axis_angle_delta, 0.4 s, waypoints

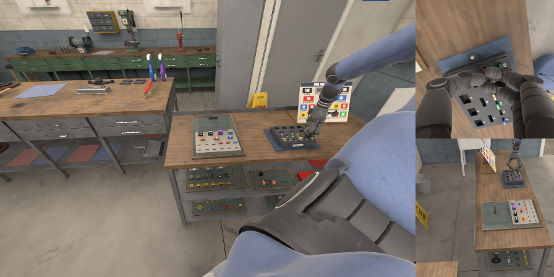R 317 -953 64, 2 -2 -100, -57 82 -3, 0, tips 0 -11 159, 15 10 160, -15 3 158. Base. Head -37 40. Camera 119 -61 612, 61 -46 -65, -61 -80 0

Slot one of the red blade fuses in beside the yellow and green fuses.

position: 0.0 0.1 -0.3; rotation: 0.89 -0.45 0.08 0.1; thumb: 0.0 0.1 0.0; index: 0.0 -0.1 0.0; middle: 0.0 -0.1 0.0
base: 0.0 0.1 0.0
head: 0.1 0.0
